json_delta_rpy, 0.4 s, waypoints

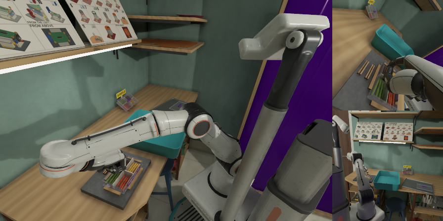R 308 491 71, -5 -13 -99, 49 -86 9, 0, tips 46 111 134, 41 156 172, 8 57 91, -14 54 84, -31 53 78. Base. Camera -177 585 652, 69 -52 -49, -58 -81 4

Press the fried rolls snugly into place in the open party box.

{"arm": {"position": {"x": -34.8, "y": 32.7, "z": 1.7}, "rotation": {"roll": 2.4, "pitch": -3.3, "yaw": 6.1}, "thumb": {"thumb_x": 0.3, "thumb_y": 0.0, "thumb_z": -0.3}, "index": {"index_x": 0.1, "index_y": 0.0, "index_z": 0.0}, "middle": {"middle_x": 0.0, "middle_y": 0.3, "middle_z": 0.2}, "ring": {"ring_x": 0.1, "ring_y": -0.3, "ring_z": -0.4}, "little": {"little_x": 0.3, "little_y": 0.0, "little_z": -0.2}}}
